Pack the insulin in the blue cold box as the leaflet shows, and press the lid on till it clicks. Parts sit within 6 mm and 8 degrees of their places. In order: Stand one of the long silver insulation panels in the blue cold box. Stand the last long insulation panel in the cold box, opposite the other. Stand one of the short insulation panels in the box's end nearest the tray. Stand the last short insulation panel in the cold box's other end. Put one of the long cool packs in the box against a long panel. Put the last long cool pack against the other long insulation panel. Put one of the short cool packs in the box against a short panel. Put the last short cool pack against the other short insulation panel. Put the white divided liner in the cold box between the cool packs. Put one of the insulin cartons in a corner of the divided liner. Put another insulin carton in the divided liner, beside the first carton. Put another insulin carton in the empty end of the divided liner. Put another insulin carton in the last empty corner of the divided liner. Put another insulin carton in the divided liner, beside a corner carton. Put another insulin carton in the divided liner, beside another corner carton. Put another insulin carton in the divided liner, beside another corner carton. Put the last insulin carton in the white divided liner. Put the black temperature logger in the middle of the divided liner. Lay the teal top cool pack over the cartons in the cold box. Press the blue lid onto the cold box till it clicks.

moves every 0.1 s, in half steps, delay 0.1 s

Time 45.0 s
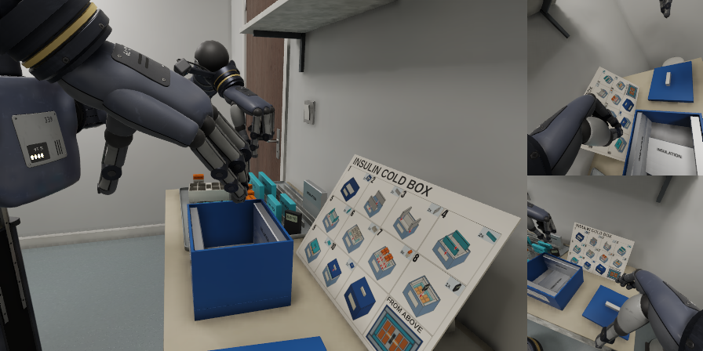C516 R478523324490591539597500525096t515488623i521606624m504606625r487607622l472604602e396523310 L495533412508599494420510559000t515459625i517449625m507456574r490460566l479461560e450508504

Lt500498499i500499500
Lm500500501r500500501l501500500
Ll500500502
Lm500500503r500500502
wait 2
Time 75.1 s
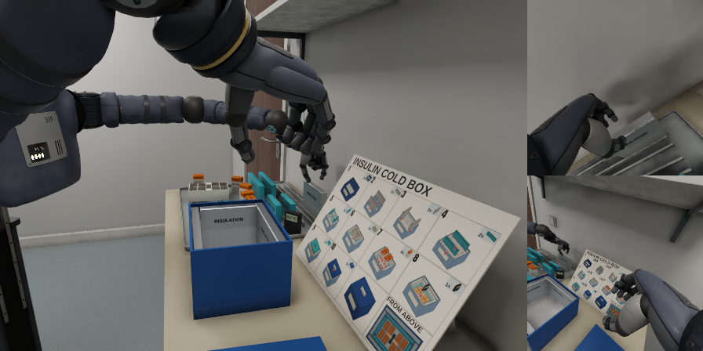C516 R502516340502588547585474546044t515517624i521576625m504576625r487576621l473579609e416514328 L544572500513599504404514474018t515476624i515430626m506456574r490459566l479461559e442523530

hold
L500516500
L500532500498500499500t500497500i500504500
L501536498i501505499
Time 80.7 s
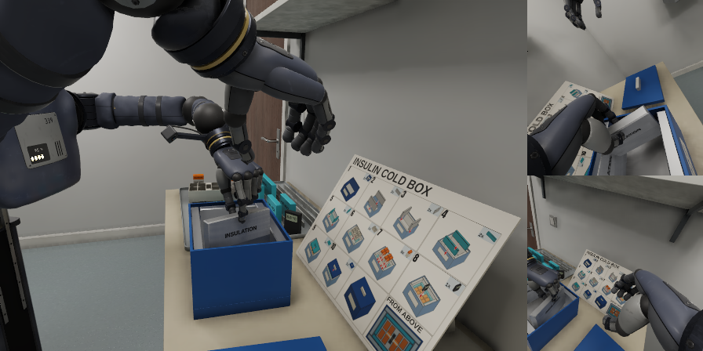C516 R502516339502588547585474546044t515517624i521576625m504576625r487576621l473579609e416514328 L489563396510598482444521581007t515468624i516438625m507455562r489457556l478458551e451523502

L504530491490536494500
L504532491489532496500
L504530491489530496500
L502528494493518495500
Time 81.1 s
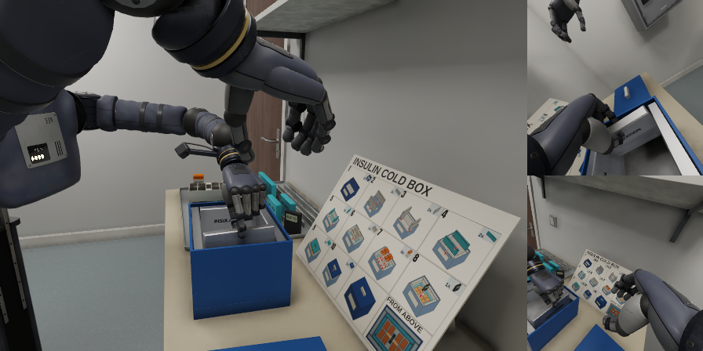C516 R502516339502588547585474546044t515517624i521576625m504576625r487576621l473579609e416514328 L490570393508595471468530590007t515468624i516438625m507455562r489457556l478458551e450532503

L501522498
L498512499
hold
hold
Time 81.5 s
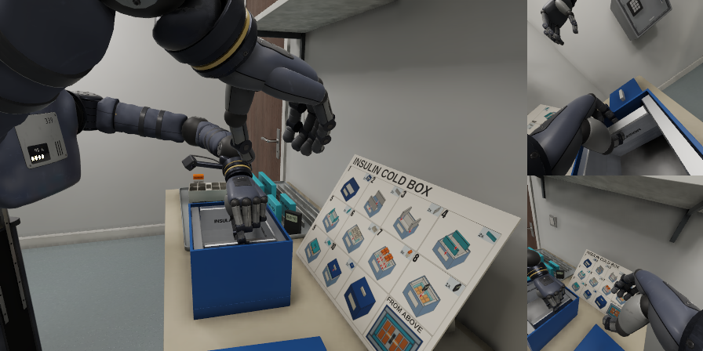C516 R502516339502588547585474546044t515517624i521576625m504576625r487576621l473579609e416514328 L490575392508594468476533591007t515468624i516438625m507455562r489457556l478458551e449537502

hold
L499500502t502490497i501509497
Lt500497499i500503499
Lt500501500i500499500
Lt500502500i500498500
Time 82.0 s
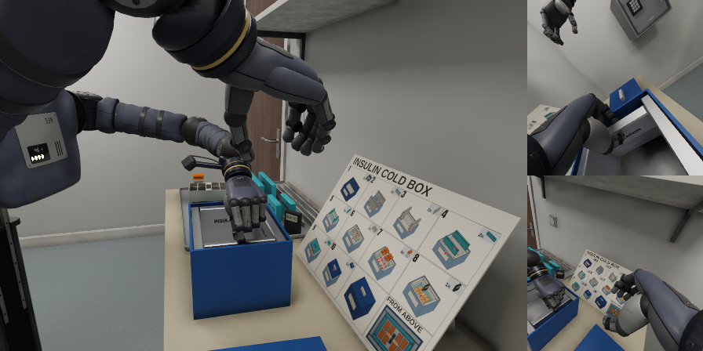C516 R502516339502588547585474546044t515517624i521576625m504576625r487576621l473579609e416514328 L490575393508594468476533591008t515469624i516438625m507455562r489457556l478458551e449537503

Lt500502500i500498500
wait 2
Lm500501504r500502504l501501503
L500498500498502499500i500499500m500502507l500501503
L499492502488502497500t500501500m500501508r500502507l501502506e494510515
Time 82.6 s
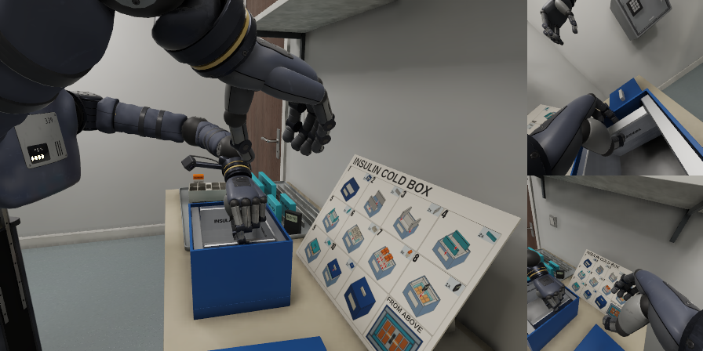C516 R502516339502588547585474546044t515517624i521576625m504576625r487576621l473579609e416514328 L490575392508594468476533591011t515471624i516435625m507455564r490458558l478459552e449537503

L499486504478500496500t500497500i500503500m500500509r500501508l501502507e492518527
L499490502482500497500t500496500i500504500
L501496498i500504500
L502496494m499500500
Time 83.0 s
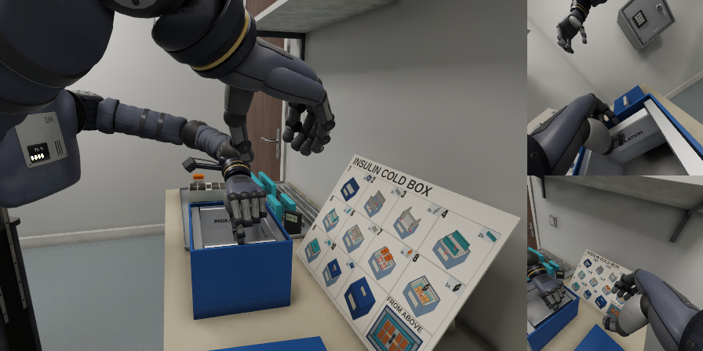C516 R502516340502588547585474546044t515517624i521576625m504576625r487576621l473579609e416514328 L490573392510590457477544587007t515469624i516437625m507456574r490459566l479461560e448540506

L502494494t500496499i500505499m500500499r500500499l500500499
L500478504500496500500t500499499i500502499
L499462519500494500500t500504500i500496500
L500456545503488499500t500509501i499491501m500500501r500500501l501500500
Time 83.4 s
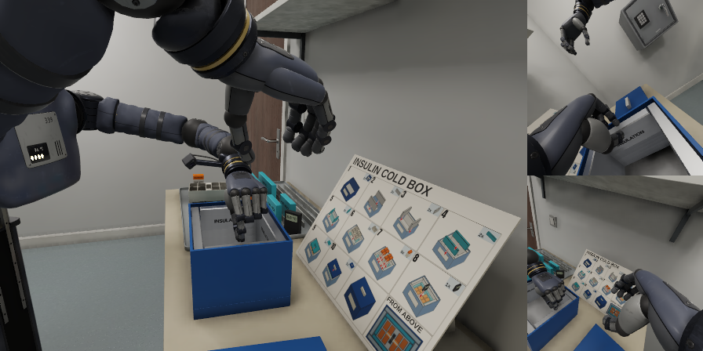C516 R502516339502588547585474546044t515517624i521576625m504576625r487576621l473579609e416514328 L490570392510590457476544586003t515466623i516441625m507456574r490459565l478461559e448539506

L500458566502480501500i499492501
L501464586502474501500
L500474599504472501500i500498500
L500482605504470501500
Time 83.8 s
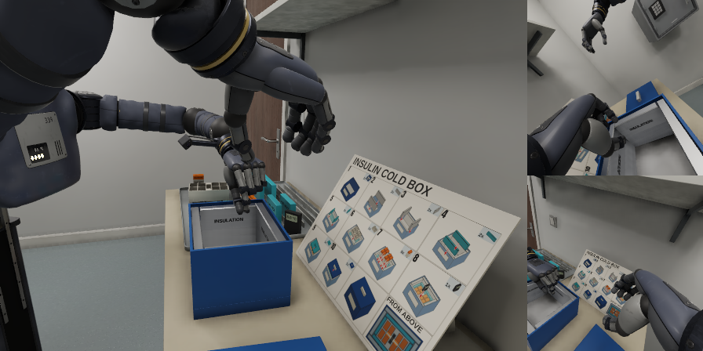C516 R502516339502588547585474546044t515517624i521576625m504576625r487576621l473579609e416514328 L491561409517590461462543582015t515475624i515432626m507456575r490459566l479461559e446532520

L500486605503470503500e459492583
L500492603503470503500e457490576
L500496603503468503500
L501498606503468503500
